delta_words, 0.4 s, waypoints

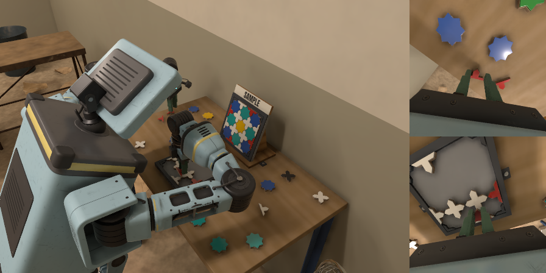R -81 823 887, 0 100 0, 42 0 -91, 15. L -156 837 1339, 0 100 0, -44 0 -90, 30. Base. Camera 878, 0 60 80, 100 0 0

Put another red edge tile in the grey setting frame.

R left 47 down 7 away 33 ccw 9 close 5 L left 2 down 2 away 4 cw 1
